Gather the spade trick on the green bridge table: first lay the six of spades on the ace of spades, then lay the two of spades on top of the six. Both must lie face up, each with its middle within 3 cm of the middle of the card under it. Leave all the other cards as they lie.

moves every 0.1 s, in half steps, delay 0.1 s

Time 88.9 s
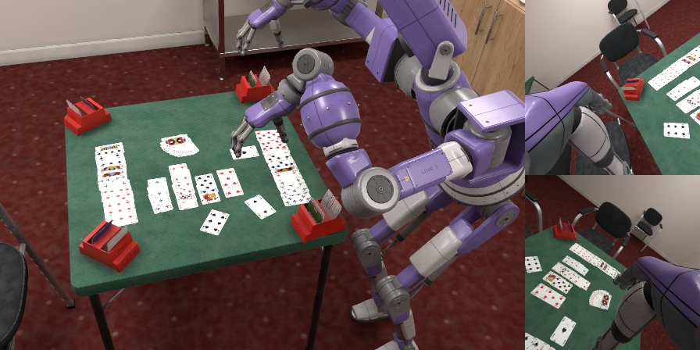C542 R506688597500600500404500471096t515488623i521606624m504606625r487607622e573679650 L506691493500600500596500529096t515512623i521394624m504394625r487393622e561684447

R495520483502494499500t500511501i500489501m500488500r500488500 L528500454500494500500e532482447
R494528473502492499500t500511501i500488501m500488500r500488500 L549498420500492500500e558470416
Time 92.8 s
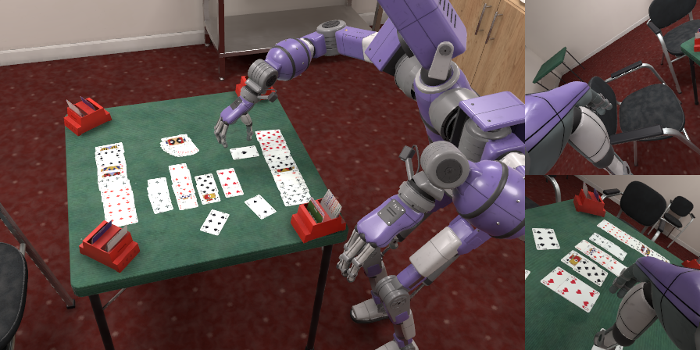C542 R488759575509599492408505461063t515508625i521586626m504586625r488587622e562700642 L557690412500600500588500548096t515512623i521394624m504394625r487393622e645675408

R495544395509474503500e440528439
R495534395512472505500e439516435
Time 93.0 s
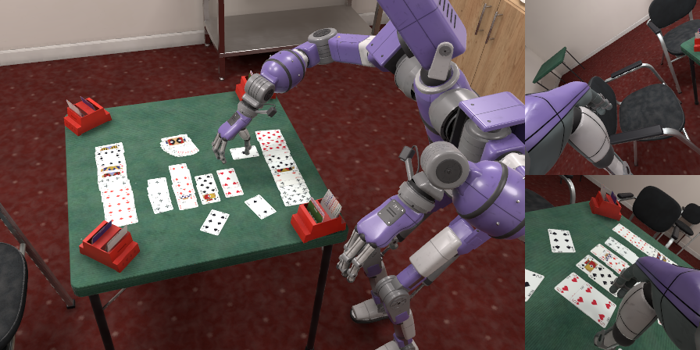C542 R488763567509599494411505456063t515508625i521586626m504586625r488587622e556705636 L557690412500600500588500548096t515512623i521394624m504394625r487393622e644675408

R494524406513472509500e444504438
R494516416514474511500e449498440
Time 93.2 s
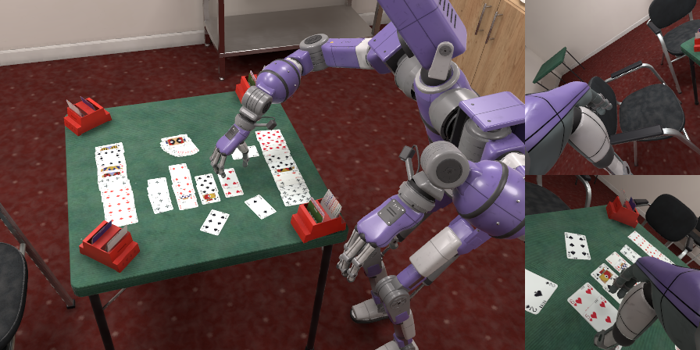C542 R487767554507600501417506445063t515508625i521586626m504586625r488587622e549707629 L557690412500600500588500548096t515512623i521394624m504394625r487393622e644675408

R495510426514476512500e454494445
R494506439514478512500e460488451
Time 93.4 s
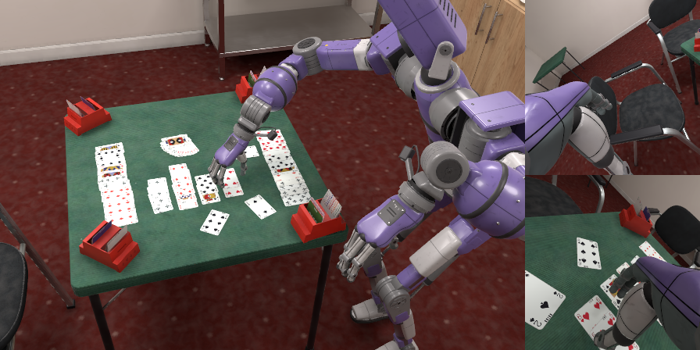C542 R486769548504600505421506439063t515508625i521586626m504586625r488587622e544707622 L557690412500600500588500548096t515512623i521394624m504394625r487393622e645675408

R493502450514480511500e466484458
R493500462511486509500e473484464
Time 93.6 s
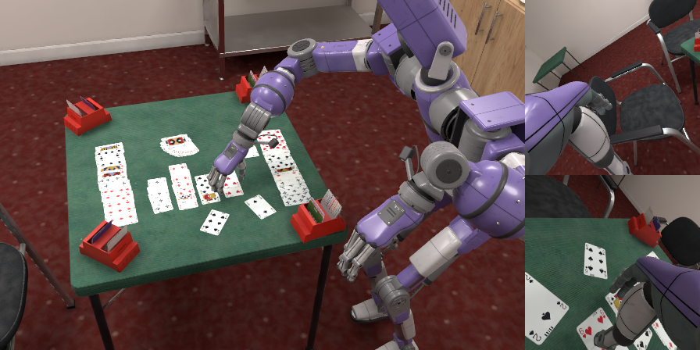C542 R485770541499599510426506433063t515508625i521586626m504586625r488587622e540705617 L557690412500600500588500548096t515512623i521394624m504394625r487393622e645675408

R494500475509490508500e482488474
R497498484506492505500e489492484
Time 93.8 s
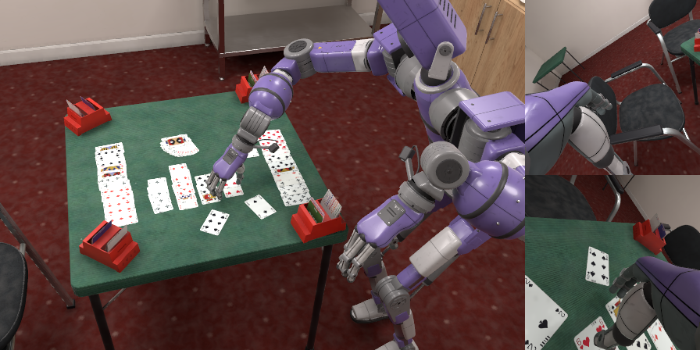C542 R484770537495599515429507430063t515508625i521586626m504586625r488587622e536704613 L557690412500600500588500548096t515512623i521394624m504394625r487393622e645675408

R498498492
hold
